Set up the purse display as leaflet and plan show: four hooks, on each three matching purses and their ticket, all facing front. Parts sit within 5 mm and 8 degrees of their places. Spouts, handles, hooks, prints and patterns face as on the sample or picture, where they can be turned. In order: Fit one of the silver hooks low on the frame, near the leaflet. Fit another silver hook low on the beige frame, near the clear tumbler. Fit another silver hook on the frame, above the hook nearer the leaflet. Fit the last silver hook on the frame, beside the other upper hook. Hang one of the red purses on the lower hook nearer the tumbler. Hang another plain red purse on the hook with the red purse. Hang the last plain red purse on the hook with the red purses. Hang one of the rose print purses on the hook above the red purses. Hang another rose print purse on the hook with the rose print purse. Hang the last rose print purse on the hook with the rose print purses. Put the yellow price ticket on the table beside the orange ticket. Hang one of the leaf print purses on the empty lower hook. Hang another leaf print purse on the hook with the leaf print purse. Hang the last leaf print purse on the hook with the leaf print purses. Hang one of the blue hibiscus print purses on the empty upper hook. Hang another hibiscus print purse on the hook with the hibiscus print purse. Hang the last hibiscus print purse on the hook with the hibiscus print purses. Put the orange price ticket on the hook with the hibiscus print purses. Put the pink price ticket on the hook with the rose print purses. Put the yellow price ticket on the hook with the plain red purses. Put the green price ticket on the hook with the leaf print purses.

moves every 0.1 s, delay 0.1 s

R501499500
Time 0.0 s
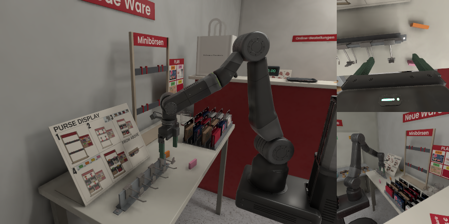C517 R503609450500600500548500588110e577496439

R501497500
R501491500e500491500
R501483501e499482500
R501476501e501477500
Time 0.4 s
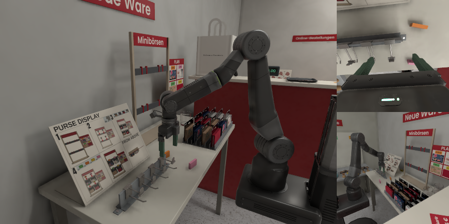C517 R503605450500600500548500588110e577492439

R501473500e503478500
R501475500e503479500
R501480500e500480500
R501481500e499480500
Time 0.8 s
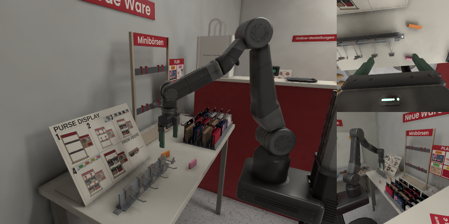C517 R503595450500600500548500588110e578482439

R501480500e499480500
R501483500e498480500
R501490501e496486500
hold
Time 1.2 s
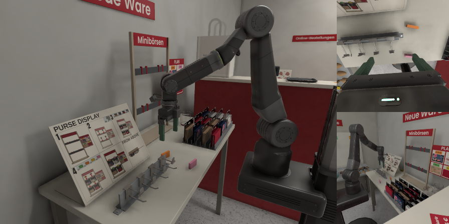C517 R503588450500600500548500588110e577474439

hold
R501499500
hold
hold
B500499504
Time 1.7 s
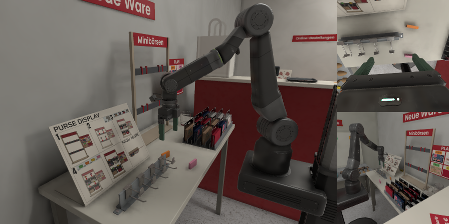C517 R503588450500600500548500588110e577474439

B500495515
B501491529
B502486543
B503482554
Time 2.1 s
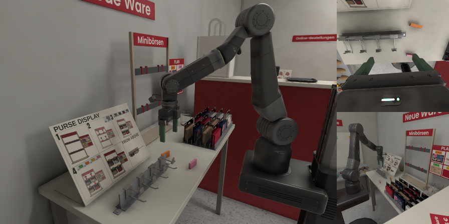C517 R503588443500600500541500591110e578474438

B503480563
B503479569
B504478573
B504477572
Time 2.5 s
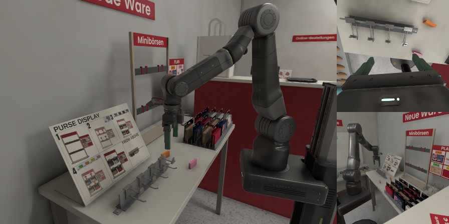C517 R507588426500600500521500598110e581474437

B503478568
B503481561
B502484552
B502487541
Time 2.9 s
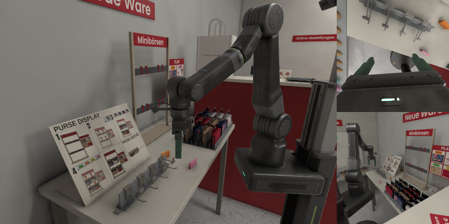C517 R513588412500600500503500600110e584474436

B501491527
B500496512
hold
hold
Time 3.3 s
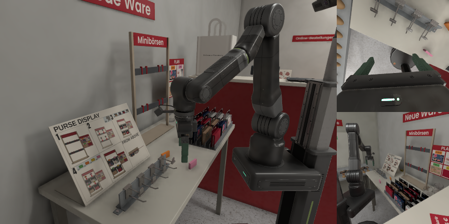C517 R516588409500600500498500600110e585474436

hold
hold
R499502506500502501460
R497506513501505503460
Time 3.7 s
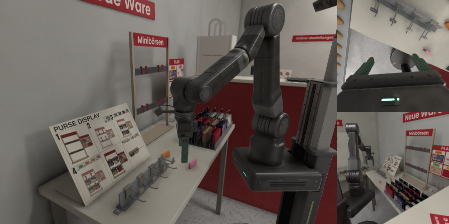C517 R515588410500600500499500600110e585474436

R494512524501509506460
R491516532502512508500
R489518537502514509460
R489519539502515510462
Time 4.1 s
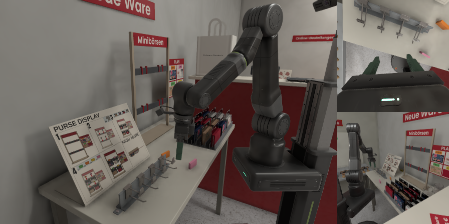C517 R511595422490599504516498599059e583474439

R489520540502515510500
R489520540503515510500
R490519539503515510500
R491517535502514509500
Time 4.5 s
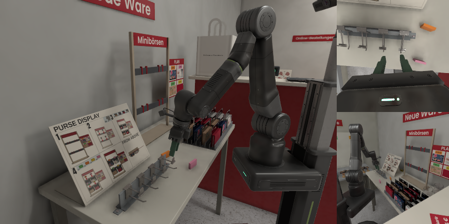C517 R506604439477597511538499592040e577476441

R493512526502510507500
R496507517501506504500
R499503508501503502500
R500501503
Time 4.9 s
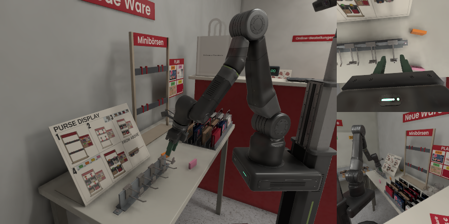C517 R504608447472595515548500588040e573478442

hold
hold
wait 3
R501498501
hold
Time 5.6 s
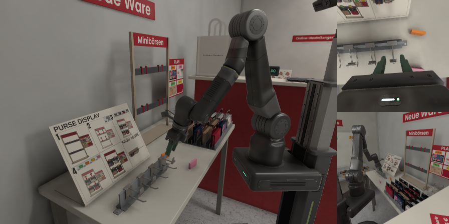C517 R504608447472595516548500588040e573478442

hold
R501500500
hold
R501501501500500500484
R500504501
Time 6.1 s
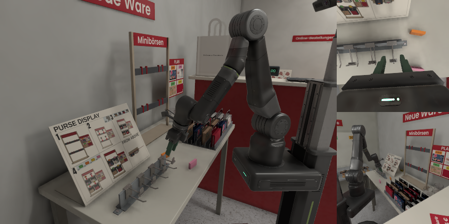C517 R504608448472595516548500588040e573478442

R498509502
R496514502
R496517503
R496517503
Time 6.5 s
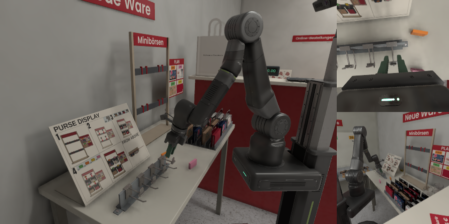C517 R503614448472595516548499588024e567481441

R496517503
R496516503
R497512503
R498507502
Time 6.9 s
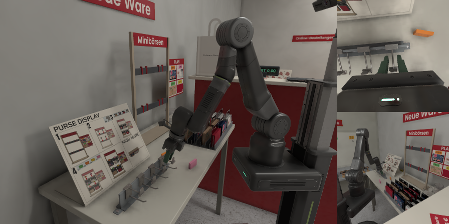C517 R501621450472595516548499588024e560485441

R499503501
R500501501
hold
R501500500
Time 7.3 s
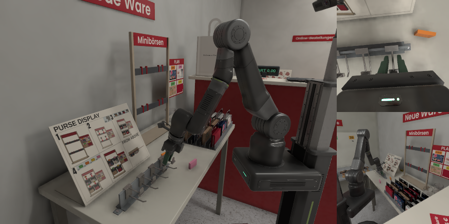C517 R500622450472595516548500588024e559486441

R501500500500500501476
hold
hold
hold
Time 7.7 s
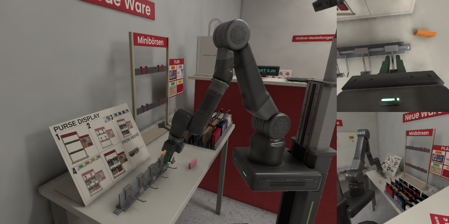C517 R500622450471594516548500588003e559486441

hold
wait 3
R501495500
R501490500
R501483500
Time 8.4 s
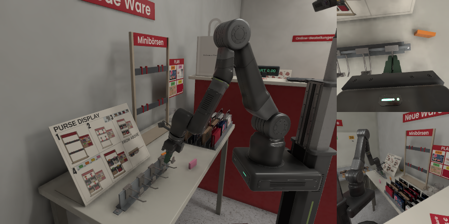C517 R500620450471594516548500588003e560485441

R501477501
R501474501
R500472502
R498473510
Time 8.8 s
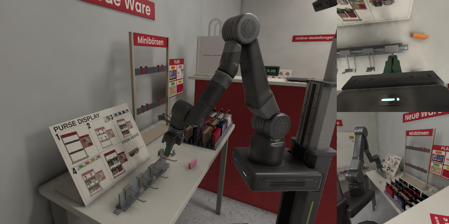C517 R500610450471594516548500588003e569479443

R496474521500500499500
R493475534
R491476543
R490477546500500500500
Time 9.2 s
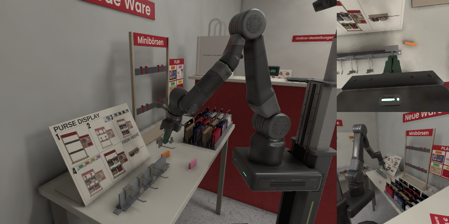C517 R497599463472595515548500588003e575476450

R489477547
R489476547500500499500
R490476546
R490477546
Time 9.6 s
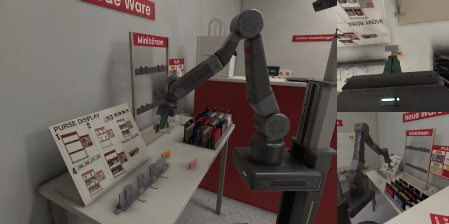C517 R492589484473595514548500588003e577475458

R490477546
R490477546500500500500
R490477546500500499500
R490476546
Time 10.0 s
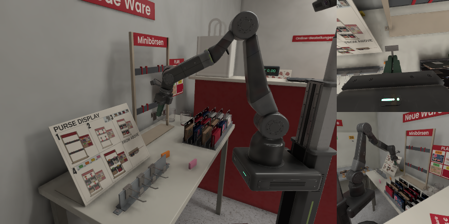C517 R487579504474596514548500588003e576476466

R490476546
R489477546
R488478544500500500500
R482483539
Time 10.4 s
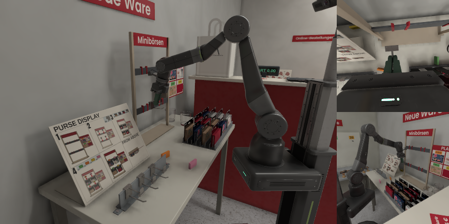C517 R482569525474596513548500588003e571479473

R477488532500500499500
R479494521
R485497511
R493498504
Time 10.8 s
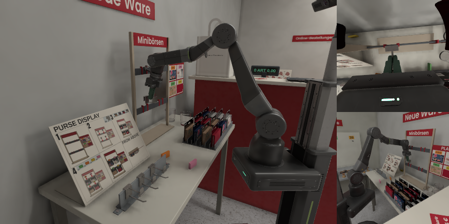C517 R473566535476596513548500588003e563484479

hold
hold
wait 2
R501498498
R501498497
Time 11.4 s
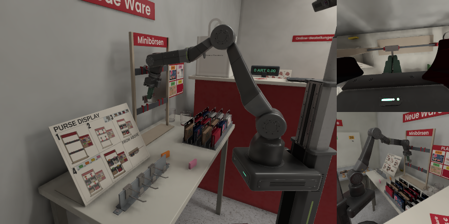C517 R472566535475596513548500588003e562485480

hold
R501499498
hold
hold
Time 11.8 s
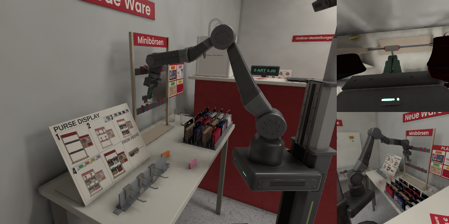C517 R472566535475596513548500588003e562484479

R501502499
R502505498
R502510498500501501500
R502513498
R501514499
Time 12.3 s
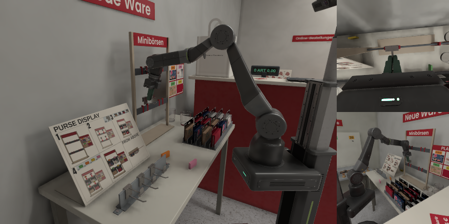C517 R472570534475596513548500588003e562485479

R501513499
R501513499
R501513499
R501512499
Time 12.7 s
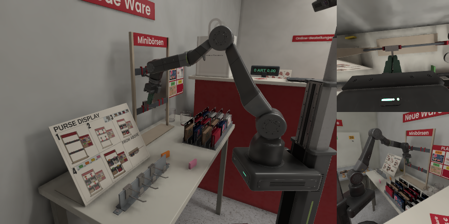C517 R472576534475596513548501588003e560486480

R502511499
R502508499
R502505499
hold
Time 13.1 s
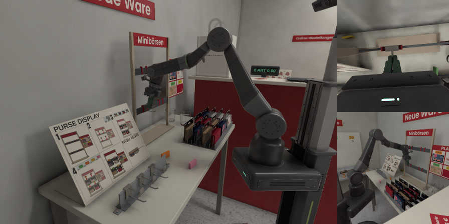C517 R472581535474596514548501588003e559487481

hold
hold
R501499498500500500516
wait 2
R502499499
hold
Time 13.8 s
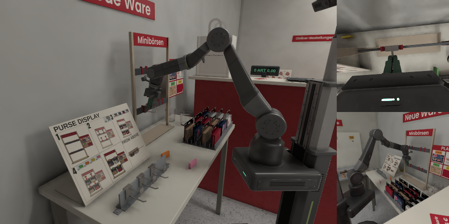C517 R472581534474596514548501588016e559487481

hold
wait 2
R502494499
R504488498
R506479497
